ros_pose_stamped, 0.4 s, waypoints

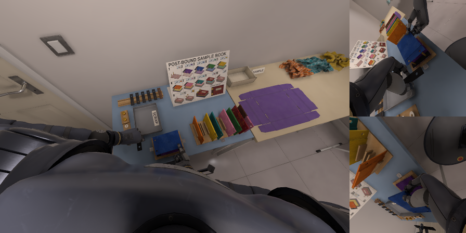R 258 24 83, 81 57 -11, -3 -14 -99, 0, tips 16 40 124, 25 54 125, 9 55 125, -10 40 62, -20 38 55. L 231 249 98, 15 8 -99, -48 88 0, 10, tips 15 -29 124, 16 -64 125, 7 -44 67, -10 -42 59, -22 -40 53. Base. Head 13 63. Camera 112 15 735, 44 10 -89, 23 -97 0
right_pose: {position: {x: 0.2582, y: 0.0245, z: 0.0829}, orientation: {x: -0.677, y: 0.309, z: -0.336, w: 0.577}}
right_gripper: {position: 0.0000}
right_thumb: {thumb_x: 0.0161, thumb_y: 0.0397, thumb_z: 0.1242}
right_index: {index_x: 0.0245, index_y: 0.0544, index_z: 0.1251}
right_middle: {middle_x: 0.0094, middle_y: 0.0547, middle_z: 0.1254}
right_ring: {ring_x: -0.0100, ring_y: 0.0403, ring_z: 0.0616}
right_little: {little_x: -0.0205, little_y: 0.0380, little_z: 0.0546}
left_pose: {position: {x: 0.2309, y: 0.2490, z: 0.0978}, orientation: {x: -0.245, y: 0.966, z: 0.020, w: 0.083}}
left_gripper: {position: 0.0099}
left_thumb: {thumb_x: 0.0149, thumb_y: -0.0289, thumb_z: 0.1241}
left_index: {index_x: 0.0155, index_y: -0.0639, index_z: 0.1253}
left_middle: {middle_x: 0.0067, middle_y: -0.0437, middle_z: 0.0669}
left_ring: {ring_x: -0.0099, ring_y: -0.0416, ring_z: 0.0587}
left_little: {little_x: -0.0215, little_y: -0.0404, little_z: 0.0535}
base: {forward: 0.0000, left: 0.0000, turn_left: 0.000}
head: {pan: 0.234, tilt: 1.100}

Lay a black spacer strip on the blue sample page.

right_pose: {position: {x: 0.2595, y: 0.0235, z: 0.0728}, orientation: {x: -0.675, y: 0.312, z: -0.338, w: 0.577}}
right_gripper: {position: 0.0001}
right_thumb: {thumb_x: 0.0189, thumb_y: 0.0705, thumb_z: 0.1083}
right_index: {index_x: 0.0198, index_y: 0.0396, index_z: 0.1182}
right_middle: {middle_x: 0.0046, middle_y: 0.0391, middle_z: 0.1171}
right_ring: {ring_x: -0.0102, ring_y: 0.0405, ring_z: 0.0615}
right_little: {little_x: -0.0201, little_y: 0.0382, little_z: 0.0539}
left_pose: {position: {x: 0.2308, y: 0.2489, z: 0.0979}, orientation: {x: -0.245, y: 0.966, z: 0.020, w: 0.083}}
left_gripper: {position: 0.0000}
left_thumb: {thumb_x: 0.0160, thumb_y: -0.0347, thumb_z: 0.1225}
left_index: {index_x: 0.0163, index_y: -0.0581, index_z: 0.1238}
left_middle: {middle_x: 0.0066, middle_y: -0.0436, middle_z: 0.0673}
left_ring: {ring_x: -0.0101, ring_y: -0.0418, ring_z: 0.0584}
left_little: {little_x: -0.0207, little_y: -0.0404, little_z: 0.0542}
base: {forward: -0.0001, left: 0.0000, turn_left: -0.001}
